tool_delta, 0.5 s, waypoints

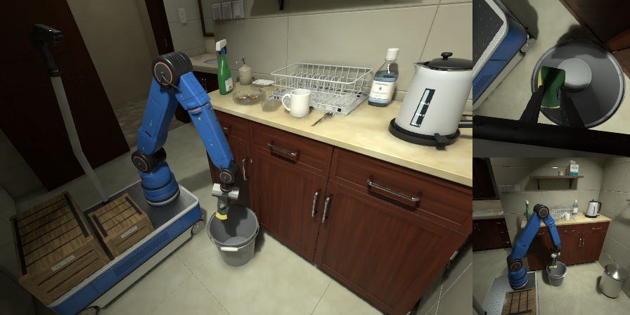R -156 886 828, -23 97 4, 97 24 -10, 34. Camera 1241, -5 55 83, 100 9 0

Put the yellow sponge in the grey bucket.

R491546679500500499498
